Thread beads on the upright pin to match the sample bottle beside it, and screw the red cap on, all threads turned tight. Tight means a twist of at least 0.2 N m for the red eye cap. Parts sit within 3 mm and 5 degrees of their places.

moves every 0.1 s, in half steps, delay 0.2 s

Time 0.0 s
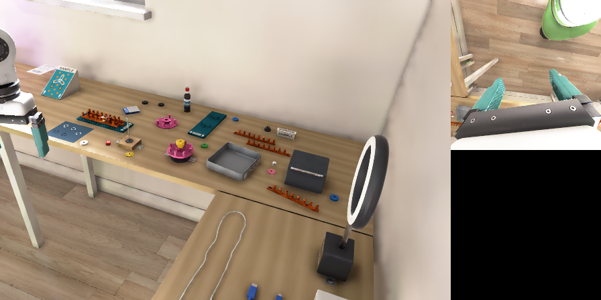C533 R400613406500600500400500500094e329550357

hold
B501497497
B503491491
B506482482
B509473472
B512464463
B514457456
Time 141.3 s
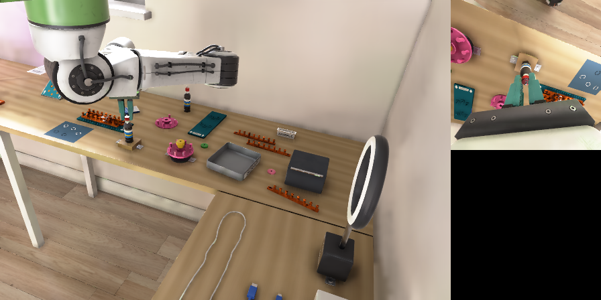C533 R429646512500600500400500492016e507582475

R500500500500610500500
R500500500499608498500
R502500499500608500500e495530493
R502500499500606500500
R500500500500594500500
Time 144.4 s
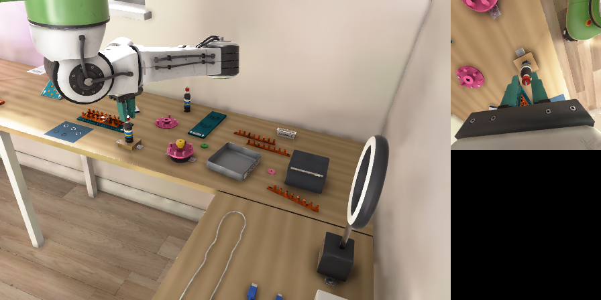C533 R429646512500600500450500414025e507576476

R500500500500394500500
R500498500500394500500
R500500500500394500500
R500498500500394500500e496474506
R499500498500394500500
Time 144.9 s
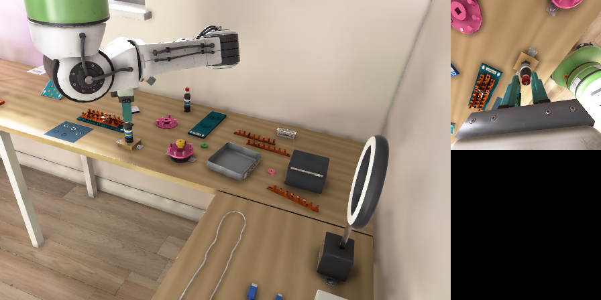C533 R429646512500600500542500409025e506570478

R500500500500394500500
R500500500500394500500
R500498500500396500500e495474504
R500498500500408500500
R500498500500426500500
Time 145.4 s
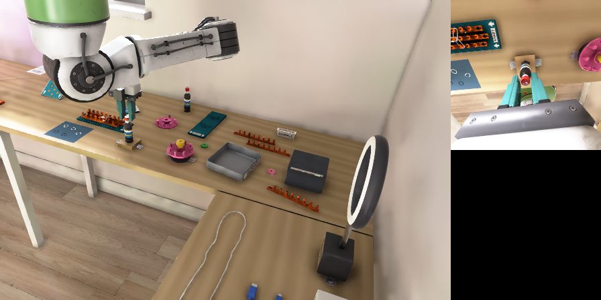C533 R429646512500600500598500483025e505564479

R500498500500458500500
R499500498500484500500
hold
R500500500500500500475
hold
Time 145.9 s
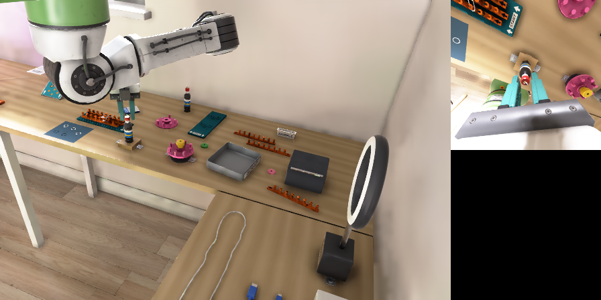C533 R429646512500600500596500527025e504561480

hold
hold
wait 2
R500498500500502500500
R500500500500516500500
R500500500500534500500e502502499
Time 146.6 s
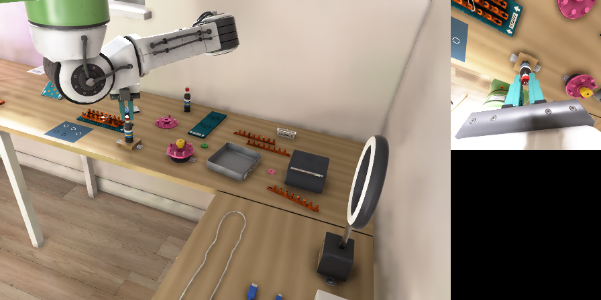C533 R429646512500600500596500527016e504561480

R500502500500562500500
R500502500500586500500
R500500500502602499500e507522495
R500500500502610499500
R500500500502614499500e507524495
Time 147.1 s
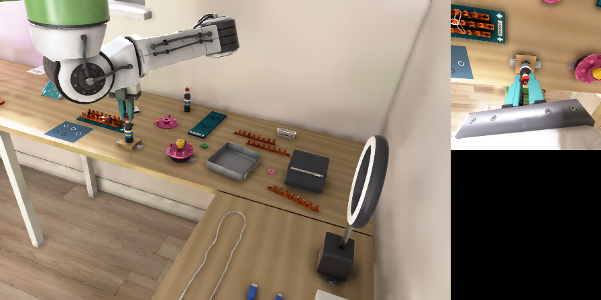C533 R429646512500600499599500485016e505563479

R500500500501614502500
R500500500500614500500
R500500500502616499500e504526494
R500500500502616499500
R500500500500616500500e504524494
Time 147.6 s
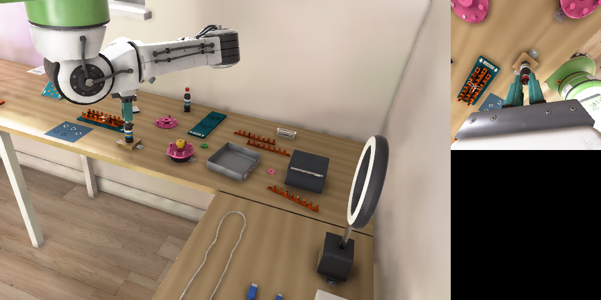C533 R429646512500600499539500408016e506570478

R501500502500614500500
R501500502502614499500
R500500500502616499500e503528492
R500500500502614499500
R500500500502600499500
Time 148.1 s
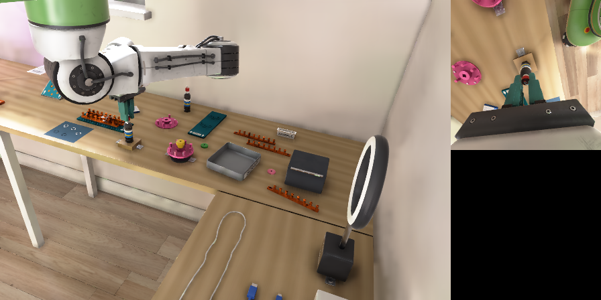C533 R429647512500600499441499419016e507577476

R501500502500582500500e498520496
R500500500500562500500
R500500500500548500500
R500500500500542500500
R500502500500540500500
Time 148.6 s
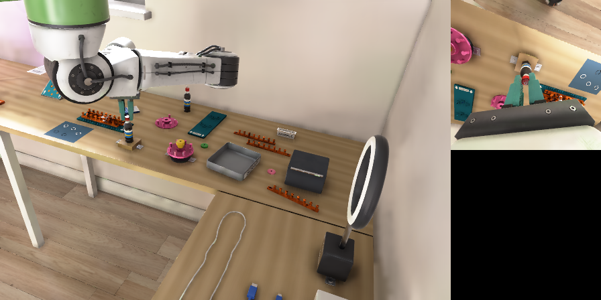C533 R429647512500600500401500488016e507583475

R500502500500540500500
R500502500500540500500
R500502500500540500500e498504501
R500502500500540500500
R499502498500540500500
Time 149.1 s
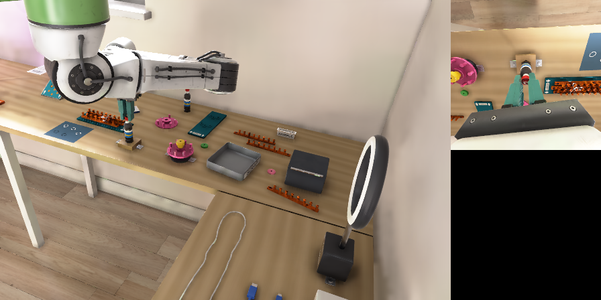C533 R429647512500600500403500524016e507587474

R499502498500540500500
R499502498500540500500
R500502500500540500500
R500502500500540500500
R500502500500542500500
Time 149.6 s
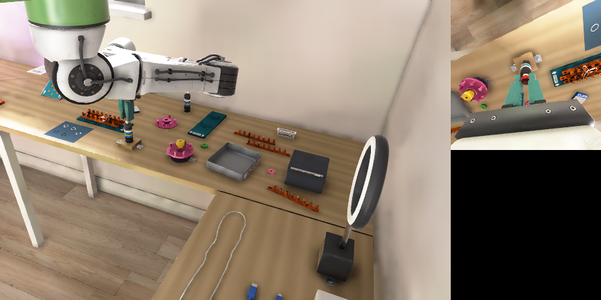C533 R429647512500600500419500559015e506590473

R500502500500542500500
R499502498500540500500e499508498
R499502498500540500500
R500502500500540500500
R500502500498540501500
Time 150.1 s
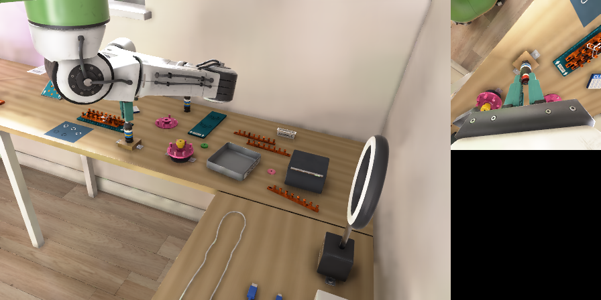C533 R429647512500600500442500581016e506592473

R500502500500540500500
R500502500500542500500
R499502498500540500500
R500502500500540500500e498510496
R500502500500538500500
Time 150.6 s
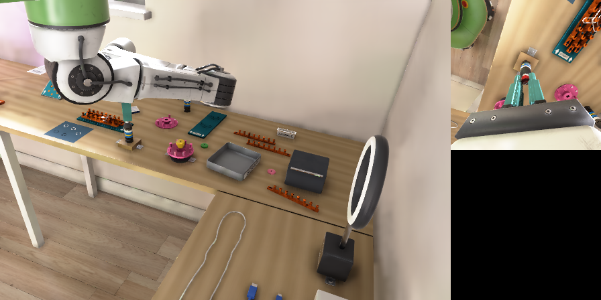C533 R429647512500600500474500597016e505596472

R500502500500524500500
hold
hold
R500502500500502500524
hold
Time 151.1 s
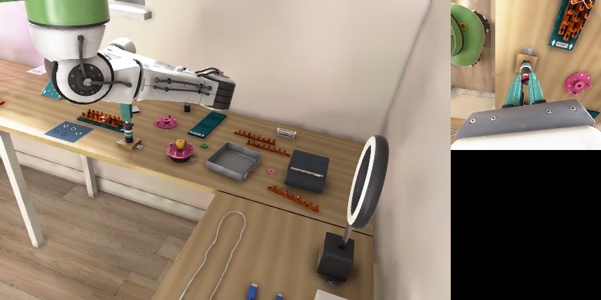C533 R429647512500600500498500600015e505598472

hold
hold
hold
hold
hold
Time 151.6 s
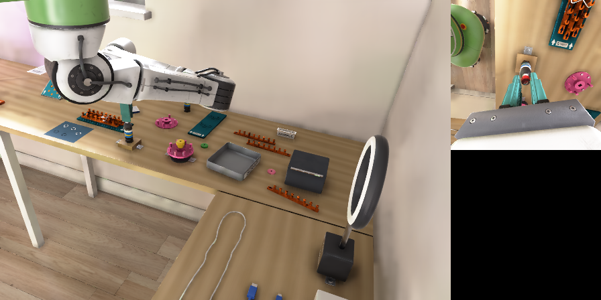C533 R429647512500600500499500600026e505598472

hold
R499498498
R499490498
R500476500
R500456500
R503440501e507458512
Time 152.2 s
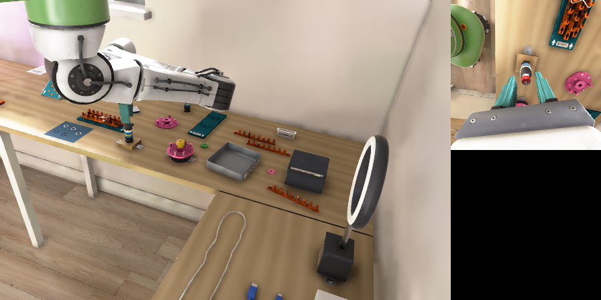C533 R429646512500600500499500600039e505598472

R519430503e520422507
R537430504e531416491
R552444504e534442472
R554464505e531470465
R545480504e524476470
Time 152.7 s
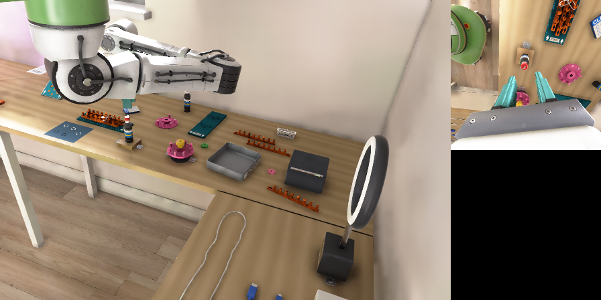C533 R435630513500600500499500600039e510581471

R529488503e519472479
R515494500
R504498500
hold
hold
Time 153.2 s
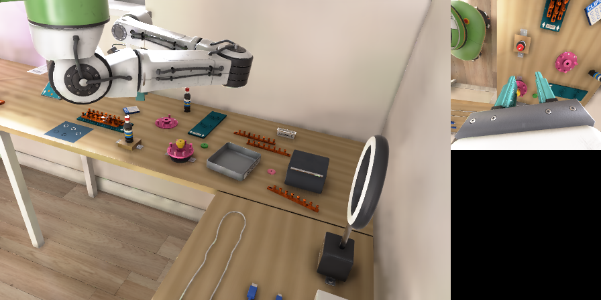C533 R443626513500600500499500600039e514577466

hold
hold
hold
hold
hold
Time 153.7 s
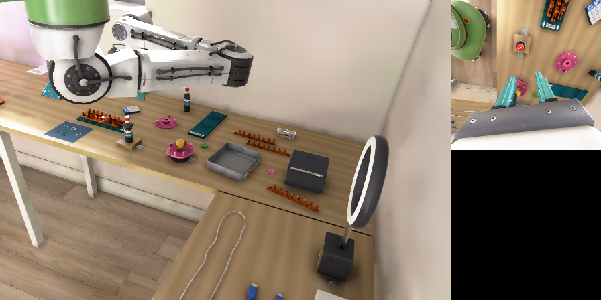C533 R443626514500600500499500600039e514577466

hold
hold
hold
hold
hold
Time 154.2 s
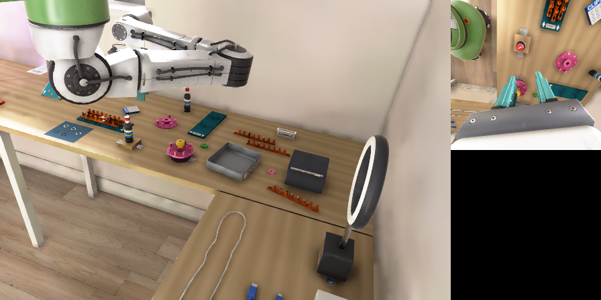C533 R443626514500600500499500600039e514577466

done
